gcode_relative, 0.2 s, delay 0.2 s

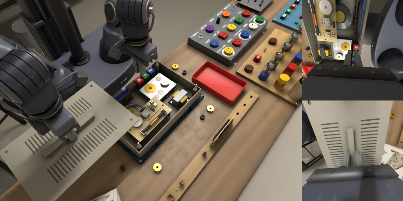R 347 -251 149, 0 1 -100, 100 -1 0, 15. L 314 38 110, 0 0 -100, -100 1 0, 9. Base. Camera 664 -271 639, -39 39 -84, 74 67 -3

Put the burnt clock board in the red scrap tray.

T1 G91 G1 X-0.4 Y-10.8 Z-0.5 A0.0 B0.2 C0.0 S0.0
T2 G91 G1 X0.3 Y-35.4 Z-10.1 A0.0 B0.0 C0.0 S9.3
